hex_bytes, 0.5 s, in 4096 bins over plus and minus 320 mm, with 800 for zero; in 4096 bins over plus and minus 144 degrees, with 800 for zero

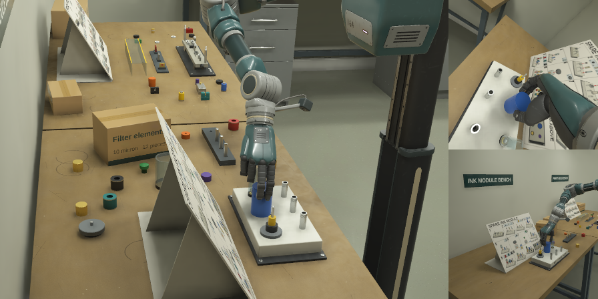R 118 703 1294, -1 100 0, 0 0 -100, 42, tips 15 20 125, 24 77 126, 6 77 126, -10 41 66, -21 39 60. Base. Camera 803, 2 43 90, 100 -5 0

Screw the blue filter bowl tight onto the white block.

7FF7FF7FE800800877C0F80F8997D97FB79A7EE7FF7AA7E88018007DE8068007DF800800800
